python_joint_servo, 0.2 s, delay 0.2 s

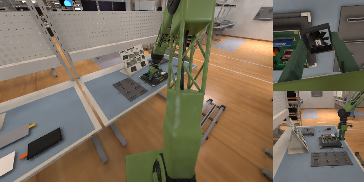R joints 9 26 112 6 39 -56, 751 -92 111, 5 6 -100, -67 75 1, 49. Torso joints 550. Base. Camera 23 181 618, 74 -12 -66, -16 -99 0
arm.servo_j([0.157, 0.461, 1.961, 0.113, 0.680, -0.971])
arm.gripper.move(0.049)
torso.move(0.550)
base.move(0.000, 0.000, 0.000)

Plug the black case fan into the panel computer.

arm.servo_j([0.208, 0.579, 1.694, 0.057, 0.855, -1.594])
arm.gripper.move(0.039)
